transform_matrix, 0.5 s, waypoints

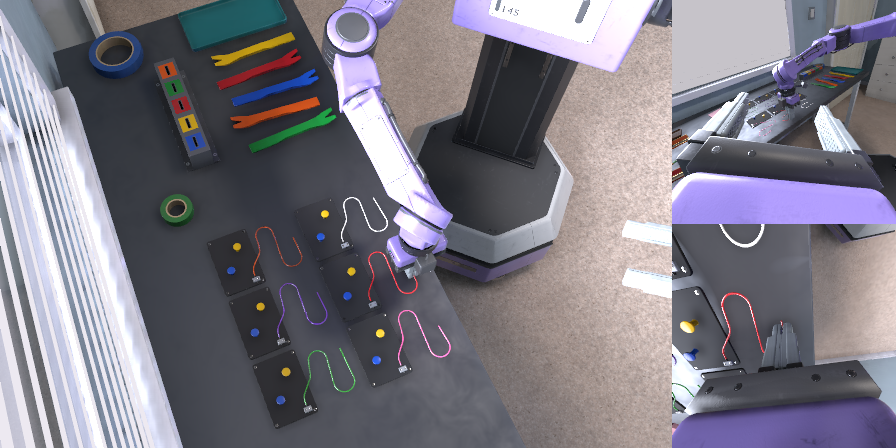R 597 -69 12, 0 0 -100, -72 70 0, 1. L 560 243 268, 12 -99 -7, -94 -9 -33, 94. Camera 1125 -2 1233, -41 -17 -90, -38 93 0
right matrix: -0.696 -0.718 0.000 0.597 -0.718 0.696 0.004 -0.069 -0.003 0.003 -1.000 0.012; gripper: 0.001
left matrix: -0.316 -0.941 0.118 0.560 -0.104 -0.089 -0.991 0.243 0.943 -0.325 -0.070 0.268; gripper: 0.094

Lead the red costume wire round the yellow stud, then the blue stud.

right matrix: -0.698 -0.717 0.001 0.595 -0.717 0.698 0.006 -0.072 -0.005 0.004 -1.000 0.025; gripper: 0.000
